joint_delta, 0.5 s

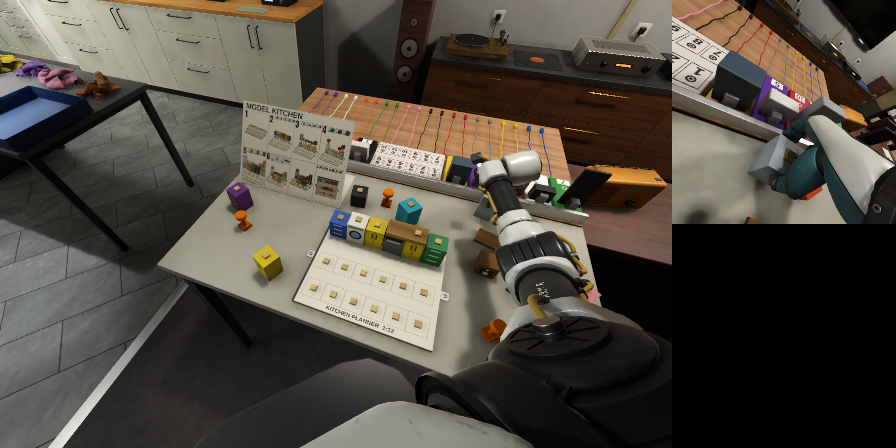R joints 28 47 45 20 -52 36, 424 -732 74, 0 0 -100, 51 -86 0, 47, tips 15 17 124, 24 79 125, 6 79 125, -10 40 62, -21 40 56. Torso joints 443. Base. Head -24 50. Camera 61 -36 695, 58 -26 -77, -41 -91 0

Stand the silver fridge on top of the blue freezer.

R479509546505473523485t503533491i499483497m499484496r500501495l500501497 B500500500
